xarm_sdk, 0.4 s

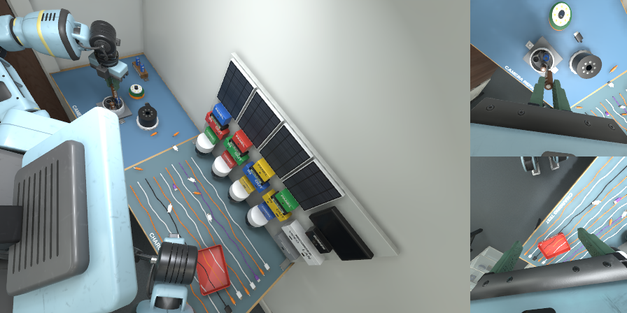R 429 -46 249, 0 0 -100, 0 100 0, 110. L 163 577 185, 0 2 -100, 93 -36 0, 17. Base. Camera 385 -59 940, 29 45 -84, 95 -2 32
right.set_servo_cartesian([429.3, -46.4, 249.4, 180.0, 0.0, 179.9])
right.set_gripper_position(850)
left.set_servo_cartesian([162.6, 576.8, 185.5, -179.8, -0.9, 69.1])
left.set_gripper_position(130)
base.move(0.0, 0.0, 0.0)

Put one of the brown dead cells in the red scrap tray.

right.set_servo_cartesian([429.7, -46.3, 249.5, 180.0, 0.0, 179.9])
left.set_servo_cartesian([256.8, 507.0, 179.1, -180.6, 1.2, 75.5])
left.set_gripper_position(53)
base.move(0.1, 0.0, 0.0)
